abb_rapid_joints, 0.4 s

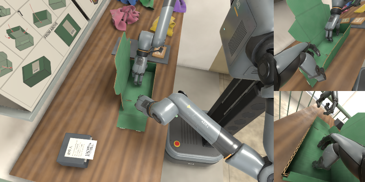R joints 66 55 -104 111 61 -17 4, 460 -43 19, 1 1 -100, 22 97 1, 54, tips 17 11 123, 27 81 124, 6 81 124, -13 40 66. L joints -11 57 -22 132 52 -52 12, 404 176 81, -15 -21 -97, -84 55 1, 27, tips 18 -16 113, 26 -76 113, 6 -44 74, -13 -40 66. Torso joints 699. Base. Camera 424 581 808, 5 -56 -83, -99 -11 2
T_ROB_R: MoveAbsJ [66.2,55.1,-104.2,110.6,61.0,-16.5,4.3], vmax, fine, tool0;
T_ROB_R: g_MoveTo 53.7;
T_ROB_R: Set_thumb [17.2,10.7,123.1];
T_ROB_R: Set_index [26.7,80.8,124.2];
T_ROB_R: Set_middle [5.6,80.9,124.4];
T_ROB_R: Set_ring [-13.1,40.3,66.4];
T_ROB_L: MoveAbsJ [-11.0,56.8,-22.5,132.5,51.6,-51.8,11.8], vmax, fine, tool0;
T_ROB_L: g_MoveTo 27.1;
T_ROB_L: Set_thumb [17.6,-16.3,112.7];
T_ROB_L: Set_index [26.5,-75.8,113.5];
T_ROB_L: Set_middle [5.6,-44.0,74.0];
T_ROB_L: Set_ring [-13.1,-40.2,66.0];
Set_torso [698.8];
Set_base [0.0,0.0,0.0];

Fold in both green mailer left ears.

T_ROB_R: MoveAbsJ [65.0,53.7,-104.7,108.3,61.0,-15.4,3.5], vmax, fine, tool0;
T_ROB_R: g_MoveTo 50.8;
T_ROB_R: Set_thumb [17.0,13.9,123.9];
T_ROB_R: Set_index [26.6,81.0,124.2];
T_ROB_R: Set_middle [5.6,80.8,124.4];
T_ROB_R: Set_ring [-13.2,40.3,66.5];
T_ROB_L: MoveAbsJ [-9.9,53.1,-27.2,129.4,46.7,-50.5,12.2], vmax, fine, tool0;
T_ROB_L: g_MoveTo 32.7;
T_ROB_L: Set_thumb [16.6,-12.6,110.6];
T_ROB_L: Set_index [26.5,-79.8,111.8];
T_ROB_L: Set_middle [5.6,-44.1,74.2];
T_ROB_L: Set_ring [-13.1,-40.2,66.1];
Set_torso [697.9];
